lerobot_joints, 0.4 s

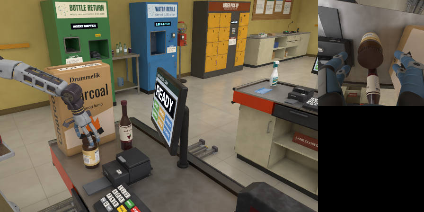R joints -38 38 77 10 58 -143, 798 448 1037, 1 20 -98, -100 6 0, 110, tips 18 -63 147, 18 63 146, -18 63 147, -18 -63 146. Torso joints 411. Base. Camera 1778 -121 1628, -61 70 -37, 75 66 -1
{"j1.pos": -37.8, "j2.pos": 37.5, "j3.pos": 77.0, "j4.pos": 10.3, "j5.pos": 57.9, "j6.pos": -143.4, "grip.pos": 87, "thumb_x.pos": 18.3, "thumb_y.pos": -62.8, "thumb_z.pos": 146.6, "index_x.pos": 18.4, "index_y.pos": 62.7, "index_z.pos": 146.5, "middle_x.pos": -18.4, "middle_y.pos": 62.9, "middle_z.pos": 146.7, "ring_x.pos": -18.4, "ring_y.pos": -62.6, "ring_z.pos": 146.4, "t1.pos": 411.2, "forward.pos": 0.0, "left.pos": 0.0, "turn_left.pos": 0.0}

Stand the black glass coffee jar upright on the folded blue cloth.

{"j1.pos": -37.7, "j2.pos": 38.0, "j3.pos": 77.8, "j4.pos": 10.4, "j5.pos": 56.6, "j6.pos": -143.7, "grip.pos": 87, "thumb_x.pos": 18.3, "thumb_y.pos": -62.9, "thumb_z.pos": 146.6, "index_x.pos": 18.4, "index_y.pos": 63.1, "index_z.pos": 146.4, "middle_x.pos": -18.4, "middle_y.pos": 62.8, "middle_z.pos": 146.7, "ring_x.pos": -18.4, "ring_y.pos": -63.0, "ring_z.pos": 146.3, "t1.pos": 411.2, "forward.pos": 0.1, "left.pos": 0.0, "turn_left.pos": 0.0}
